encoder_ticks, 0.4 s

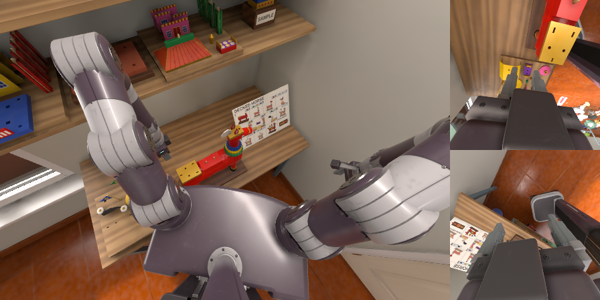R joints 46 17 20 126 0 16 46, 258 -393 399, 0 -1 -100, -100 3 0, 94. L joints 32 29 18 129 6 4 -87, 295 331 346, 1 0 -100, -76 -65 -1, 32. Torso joints 953. Base. Camera 5 10 1048, 45 8 -89, 17 -99 0
2571,2242,2281,3481,2046,2232,2573,94,2410,2378,2253,3511,2115,2093,1057,32,953,0,0,2048

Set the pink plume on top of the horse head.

2571,2241,2281,3481,2044,2231,2576,94,2614,2512,2268,3428,1949,2026,1018,32,952,0,0,2048
